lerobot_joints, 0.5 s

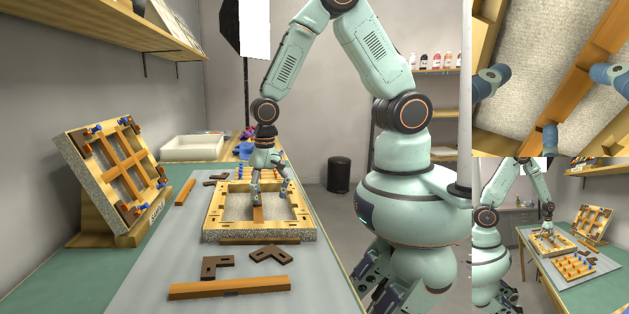R joints -7 21 125 -2 27 12, 379 52 67, 0 0 -100, 100 -5 0, 84, tips 0 -50 146, 43 25 146, -43 25 147. Torso joints 288. Base. Camera 417 848 398, 5 -97 -26, -100 -5 -4
{"j1.pos": -7.4, "j2.pos": 21.0, "j3.pos": 124.6, "j4.pos": -1.7, "j5.pos": 27.2, "j6.pos": 11.8, "grip.pos": 59, "thumb_x.pos": 0.0, "thumb_y.pos": -49.8, "thumb_z.pos": 146.4, "index_x.pos": 43.4, "index_y.pos": 24.9, "index_z.pos": 146.4, "middle_x.pos": -43.1, "middle_y.pos": 24.9, "middle_z.pos": 146.9, "t1.pos": 288.2, "forward.pos": 0.0, "left.pos": 0.0, "turn_left.pos": 0.0}

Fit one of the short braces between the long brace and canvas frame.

{"j1.pos": -7.3, "j2.pos": 19.1, "j3.pos": 124.4, "j4.pos": -1.3, "j5.pos": 29.5, "j6.pos": 11.4, "grip.pos": 59, "thumb_x.pos": 0.0, "thumb_y.pos": -49.8, "thumb_z.pos": 146.4, "index_x.pos": 43.2, "index_y.pos": 24.6, "index_z.pos": 146.1, "middle_x.pos": -43.5, "middle_y.pos": 24.5, "middle_z.pos": 146.3, "t1.pos": 288.3, "forward.pos": -0.1, "left.pos": -0.1, "turn_left.pos": 0.0}
